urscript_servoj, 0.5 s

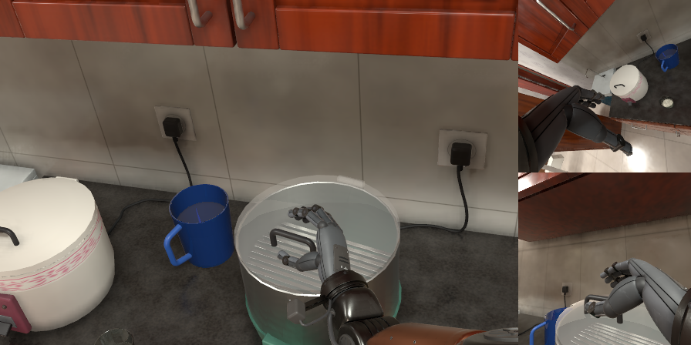R joints -75 -82 -129 101 89 49 -150, 415 -478 1123, 90 32 -30, 44 -66 62, 49, tips 12 8 104, 18 70 106, 3 70 105, -11 70 102. L joints -46 25 -2 111 -60 44 83, 424 -70 1376, 0 0 -100, -100 0 0, 81, tips 13 10 103, 18 -89 104, 3 -89 105, -11 -90 102. Torso joints 401. Camera -224 -210 1788, 74 -27 -61, -44 -89 -13
servoj([-1.3152, -1.4250, -2.2464, 1.7611, 1.5477, 0.8636, -2.6223]) # right
rq_move(100) # right
set_thumb([0.012, 0.008, 0.104]) # right
set_index([0.018, 0.070, 0.106]) # right
set_middle([0.003, 0.070, 0.105]) # right
set_ring([-0.011, 0.070, 0.102]) # right
servoj([-0.7988, 0.4379, -0.0395, 1.9452, -1.0496, 0.7662, 1.4406]) # left
rq_move(0) # left
set_thumb([0.013, 0.010, 0.103]) # left
set_index([0.018, -0.089, 0.104]) # left
set_middle([0.003, -0.089, 0.105]) # left
set_ring([-0.011, -0.090, 0.102]) # left
set_torso([0.401])

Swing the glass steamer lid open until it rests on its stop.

servoj([-1.3276, -1.4358, -2.2522, 1.7289, 1.5323, 0.8673, -2.6007]) # right
rq_move(136) # right
set_thumb([0.012, 0.015, 0.104]) # right
set_index([0.018, 0.066, 0.106]) # right
set_middle([0.003, 0.065, 0.105]) # right
set_ring([-0.011, 0.065, 0.102]) # right
